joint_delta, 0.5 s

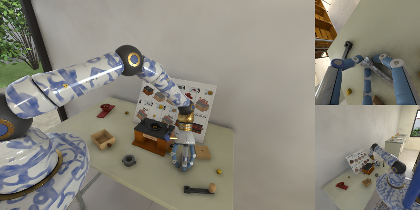R joints 18 68 -17 71 -13 64 -45, 428 -328 21, -52 -25 -82, 74 34 -58, 30, tips 0 -22 147, 20 12 146, -20 11 147. Torso joints 586. Base. Camera 7 -428 530, 77 43 -47, 50 -86 3

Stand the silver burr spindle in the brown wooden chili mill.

R500501500499500501500478t500509500i495497500m503498499 B500500500
